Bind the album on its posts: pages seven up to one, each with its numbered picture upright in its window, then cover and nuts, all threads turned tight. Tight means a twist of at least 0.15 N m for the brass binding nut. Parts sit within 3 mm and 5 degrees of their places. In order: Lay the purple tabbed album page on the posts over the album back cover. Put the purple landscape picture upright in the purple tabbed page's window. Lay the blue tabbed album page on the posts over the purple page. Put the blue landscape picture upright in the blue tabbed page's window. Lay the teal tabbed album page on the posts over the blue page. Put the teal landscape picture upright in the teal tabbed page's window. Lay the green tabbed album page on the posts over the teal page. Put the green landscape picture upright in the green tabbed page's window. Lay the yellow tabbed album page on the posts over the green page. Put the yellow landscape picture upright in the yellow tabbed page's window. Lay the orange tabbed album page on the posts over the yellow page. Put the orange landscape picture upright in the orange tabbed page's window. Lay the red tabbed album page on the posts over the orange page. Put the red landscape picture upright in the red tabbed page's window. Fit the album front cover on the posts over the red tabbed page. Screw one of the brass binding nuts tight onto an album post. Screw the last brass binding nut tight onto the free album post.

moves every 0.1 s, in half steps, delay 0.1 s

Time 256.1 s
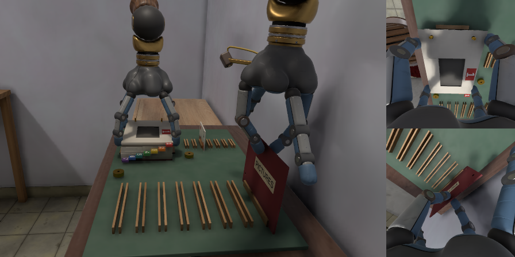C520 R532548372497600500599503512008t500486679i646500657m500514678r355500659e459448303 L466568436499600500559501580186t500608679i596500681m502402680r399502680e429438514

L498498500
hold
Rt500505500m500496500
L498500500t501489503m485522502r526486503
Rt500505500m500495500
Rt500502500m500499500 L498502500
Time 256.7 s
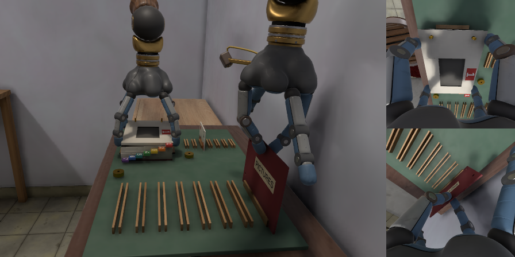C520 R532548372497600500599503512001t500490679i646500657m500511679r355500659e459448303 L466568436499600500559501580186t500607679i596500681m502402680r399502680e429438514

Rt500508495i497500503m500488493r501500500
Rt500516489i493500506m500477484r504500503
Rt500521485i493500506m500469477r507500506
Ri492500506r507500505 Lt501489503i482512502
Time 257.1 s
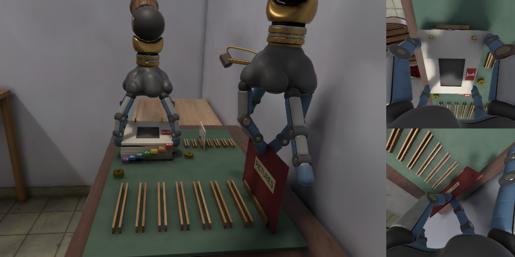C520 R532548372497600500599503512000t500492678i641500662m500509678r363500665e459448303 L466568436499600500559501580186t500607679i596500681m502402680r399501680e429438513

Ri492500506r506500504
R498492500i492500506r505500503 Lt501494502i491504501m496511502r513496503
R498486500i492500505r508500505 L498502500t500499500i500499500m500500501r500500501
R496470500i492500505r508500505e505484511 Lt500501500i501500500m500499500r499500500
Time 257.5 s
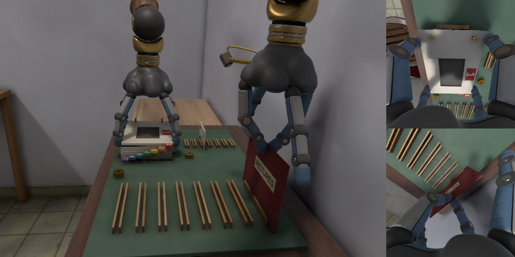C520 R532547372497600500599503512000t500492678i631500669m500509678r370500670e459448303 L466568436499600500559501580188t500608679i597499680m503401680r398502680e429438514

R496450502i492500505r508500505 L498496500t500502500i501501501m499499500r498499500
R498428500i492500505r506500503 L498482500t500502500i501501501m499499500r498499500
R496410500e500458504 L498462500t500502500i502501500m499498500r497499500
R498398500e499450506 L508448503500492498500t500506498i512501497m498488498r491498497e496468500
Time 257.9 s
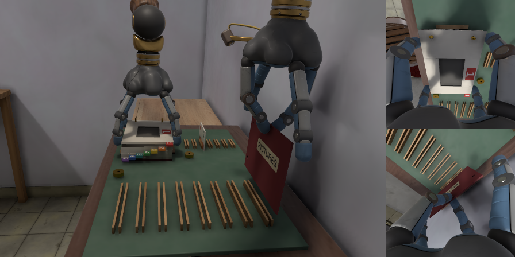C520 R532533372498600500599502512000t500492678i622500675m500509678r379500675e458438301 L467565436499600500560501580193t500611678i599499681m502399680r395502680e428436514

R496394500r503500501e499454508 L523444506498480496500t500509495i517501494m498484494r487498494e494466503
R488402499500500504500r504500502e499462508 L543452510497468492500t500506496m498487495r490499495
R472422497499500512500e499472510 L559468514497458488500t500502498i508500496
R450446495498500522500r503500501e501482512 L571476515497452488500i504500498r498500499
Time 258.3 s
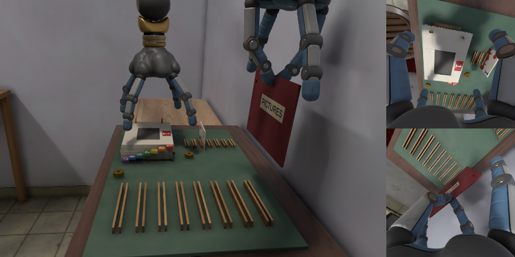C520 R529512371494600499599506512000t500492678i621500675m500509678r382500676e457428300 L476555438505600499540499592196t500618674i615500676m500383675r383500675e427429516

R424470492497500532500e503498510 L571478513497450488500m500499499
R408486491496500538500e503510506 L569478513497452486500
R403492490496500540500e505518507 L567478513497452486500
R414496491497500534500e506524505 L557482510497460488500
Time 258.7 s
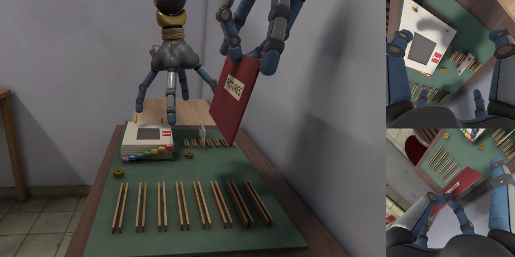C520 R510508369470595497595530512000t500492678i621500675m500509678r384500677e456427299 L492550442514599501502499600196t500618674i617500675m500383674r383500674e427428514

R438498494497500526500e505518509 L541486508499472490500
R464498496498500516500e507514513 L524492504499484494500
R484500500 L508496503
R494500501 L498498502500498498500
